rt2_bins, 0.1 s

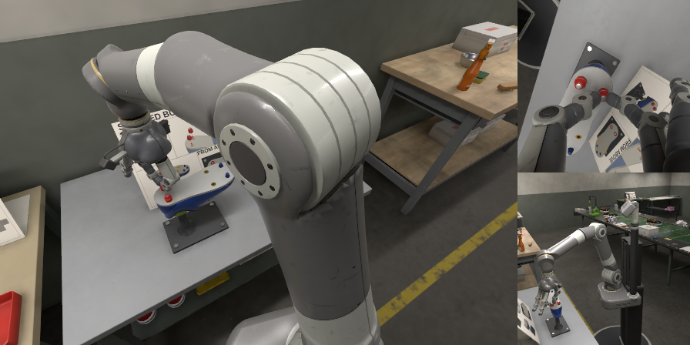R 495 277 219, 0 0 -100, 74 67 0, 6, tips 0 -16 175, 30 103 173, 0 13 177, -30 102 174. Base. Head -14 46. Camera 18 137 694, 68 -17 -72, -24 -97 0

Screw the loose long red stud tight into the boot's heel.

0 128 128 128 128 128 90 255 128 128 128 128 128 128 128 128 128 128 128 128 128 128 128 128 128
